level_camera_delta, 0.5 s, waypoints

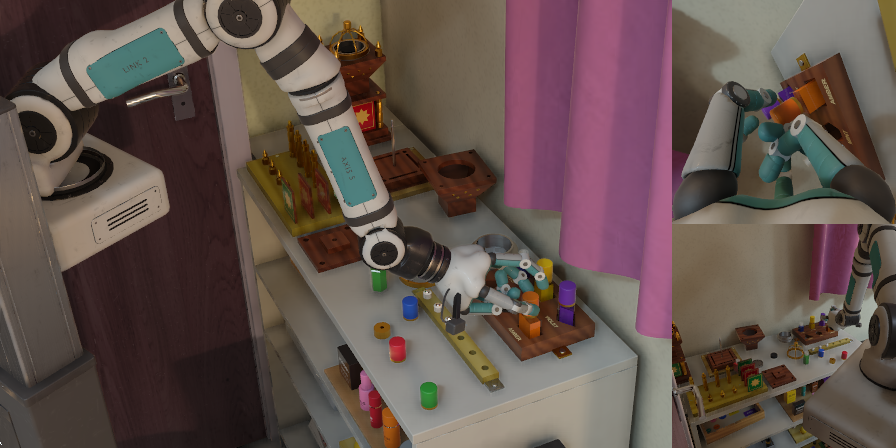R 210 1029 1297, 85 53 1, -18 26 95, 31, tips 0 -27 147, -22 7 87, -9 -14 111, -16 22 147, -39 -13 146. Base. Camera 1115, -4 55 83, 100 8 0

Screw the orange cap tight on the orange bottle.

R504499496501431499502t500500500i501499506m498498493r500501499l500500500 B500500500
